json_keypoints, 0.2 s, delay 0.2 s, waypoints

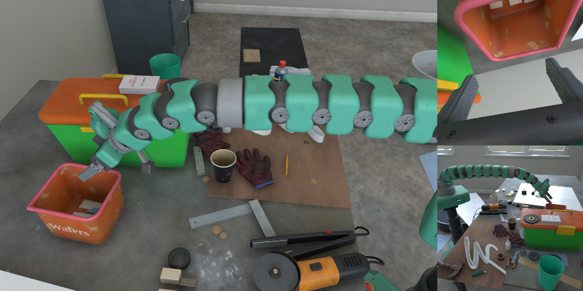R 685 677 1003, 56 45 -70, -63 78 0, 87. Camera 20 814 1600, 59 -46 -67, -61 -79 0
{"arm": {"points": [618.0, 623.6, 1087.2, 718.4, 635.6, 1003.3, 651.2, 719.1, 1003.3]}}

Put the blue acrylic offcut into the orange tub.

{"arm": {"points": [602.9, 605.1, 1157.4, 688.9, 603.7, 1057.3, 619.7, 689.4, 1057.2]}}
